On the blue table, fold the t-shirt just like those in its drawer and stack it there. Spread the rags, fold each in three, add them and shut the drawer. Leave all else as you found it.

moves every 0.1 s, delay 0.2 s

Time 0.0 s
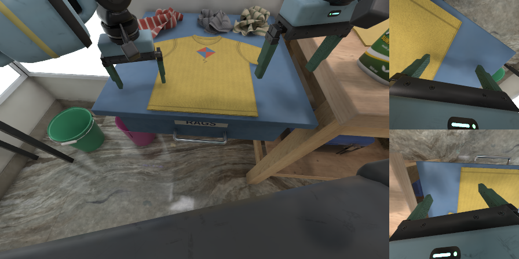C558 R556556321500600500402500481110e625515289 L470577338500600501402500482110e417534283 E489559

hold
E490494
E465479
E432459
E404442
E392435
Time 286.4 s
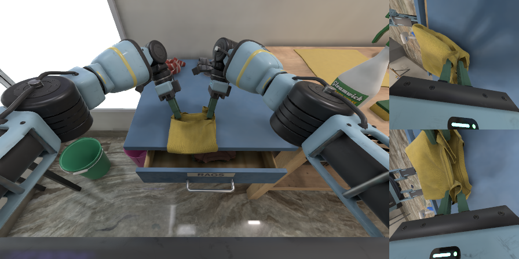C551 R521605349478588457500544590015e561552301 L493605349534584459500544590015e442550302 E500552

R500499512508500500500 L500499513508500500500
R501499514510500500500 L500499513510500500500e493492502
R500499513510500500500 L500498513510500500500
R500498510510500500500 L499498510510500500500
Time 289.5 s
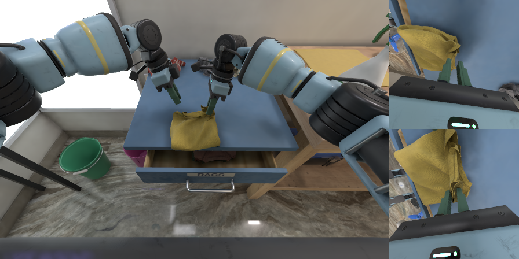C551 R520603350478596481500520598015e580553301 L493593357534594491500509600015e427537300 E500552

hold
hold
R500500500500500500531
hold
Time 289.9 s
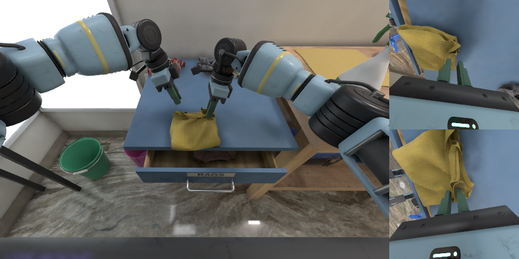C551 R520604350478595480500521598015e580554300 L493593357534594491500509600015e427537300 E500552

hold
hold
hold
hold
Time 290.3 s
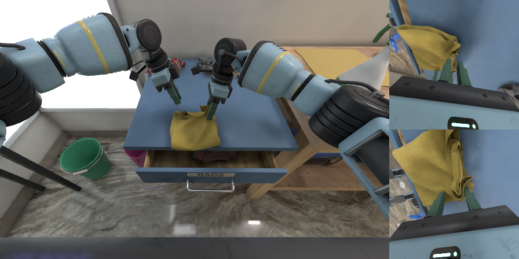C551 R520604350478595480500521598046e580554300 L493593357534594491500509600015e427537300 E500552

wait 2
R502497500501500500500
R505494501502500500500
R507490502504500500500
R508488501505500500500
R508488500505500500500
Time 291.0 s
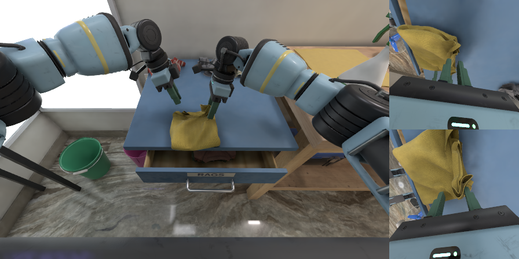C551 R521603350478596482500519598046e582554300 L493593357534594491500509600015e427537300 E500552

R508488499505500500500
R507487499506500500500
R507487499506500500500
R507487497506500500500
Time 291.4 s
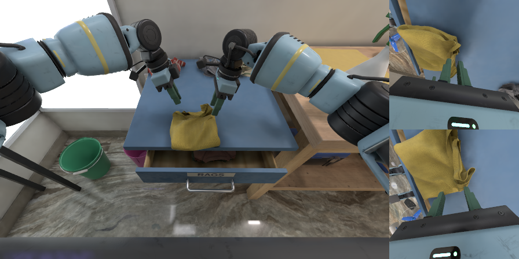C551 R525597350478597491500509600046e590551299 L493593357534594491500509600015e427537300 E500552

R507488496505500500500
R505490496504500500500
R503493497503500500500
hold
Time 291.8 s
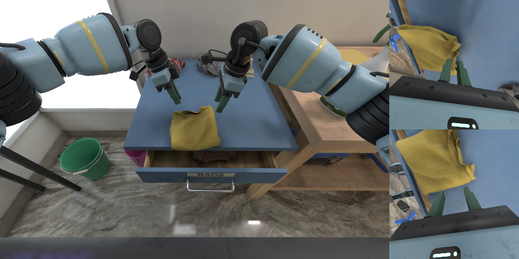C551 R528592348478597499500501600046e596549298 L493593357534594491500509600015e427537300 E500552

hold
hold
hold
B492498500
B478496501
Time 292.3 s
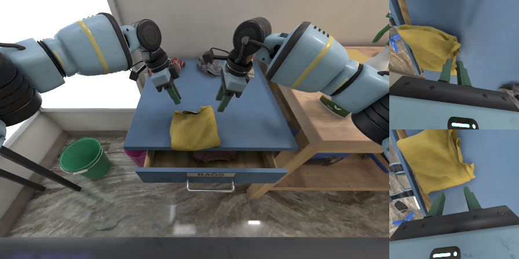C551 R528591348478597500500500600046e597549297 L493593357534594491500509600015e427537300 E500552

B462493501
L501496495501500500500 B452491501
B449490501
B454491501
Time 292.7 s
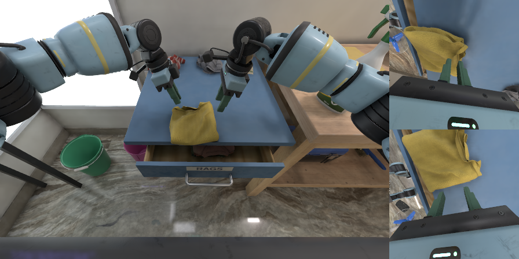C551 R528591348478597499500501600046e598549294 L493593357534594491501509600015e428537297 E500552

R500501502 B465493501
B482497501
hold
hold
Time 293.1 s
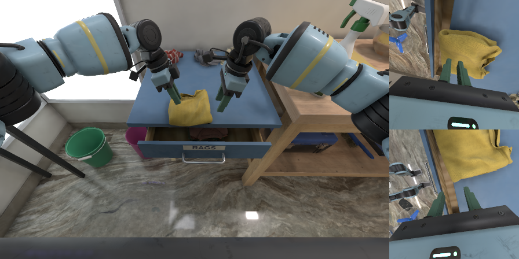C551 R528591348478597500500500600046e597549298 L493592357534594492500509600015e427537301 E500552

hold
hold
hold
hold
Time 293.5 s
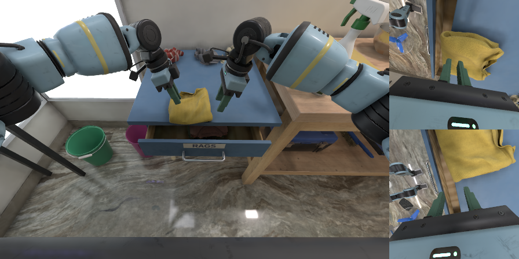C551 R528591348478597500500500600046e597549297 L493593357534594491500509600015e427537300 E500552

hold
R504500498502500500500 L502500492502500501503
R509499494504500500504 L504500482504500503506
R514498491507500500500 L506500473506500505500
